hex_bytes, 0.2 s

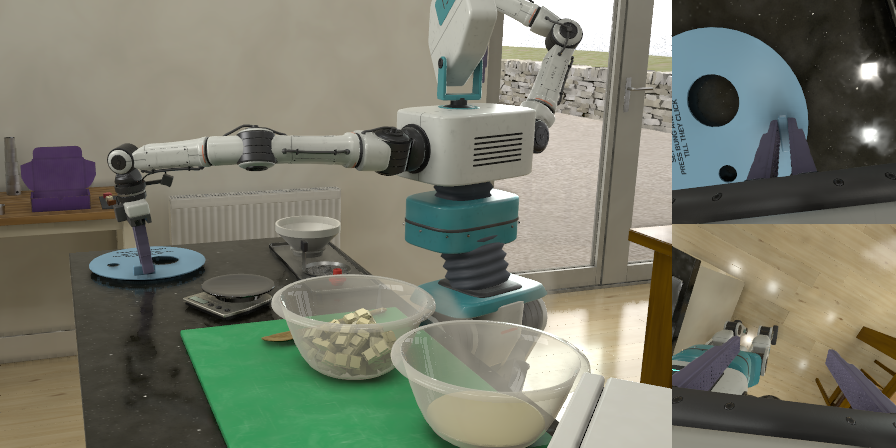R 366 155 2353, 0 100 0, 80 0 60, 128. L -434 557 1815, 14 99 6, 38 0 -93, 13. Base. Camera 590, 0 24 97, 100 -1 0

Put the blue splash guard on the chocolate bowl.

80080080080080080000080E80078F800800800FFF800800800
